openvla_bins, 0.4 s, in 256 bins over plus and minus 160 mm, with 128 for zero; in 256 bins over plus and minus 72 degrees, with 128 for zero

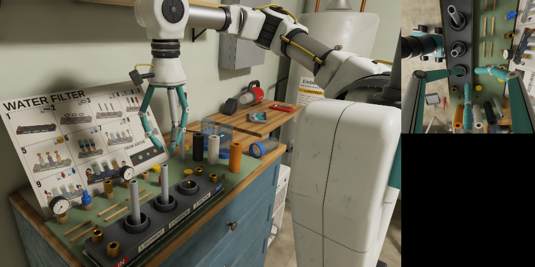R -77 26 611, -2 92 39, -37 -37 85, 33, tips 0 -23 199, 20 12 199, -20 11 199. Base. Camera 433, 2 -93 -38

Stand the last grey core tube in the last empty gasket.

133 115 195 128 128 128 49 128 128 128 128 128 128 128 128 128 128 128 128
